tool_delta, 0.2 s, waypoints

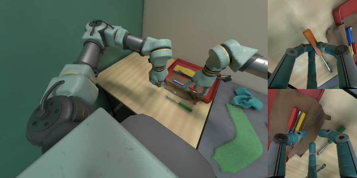R 340 399 320, 11 99 13, -67 17 -72, 32, tips 0 -24 146, 21 12 147, -21 12 146. L 142 396 371, 19 96 22, 62 -29 73, 7, tips 0 19 146, 6 -5 147, -6 -6 146. Base. Camera 482, 0 77 64, 100 0 0

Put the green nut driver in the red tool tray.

R505525497505500500501t500500500i500500500m500500500 L527509499501501500497t500488494i485511488m515511488 B500500500
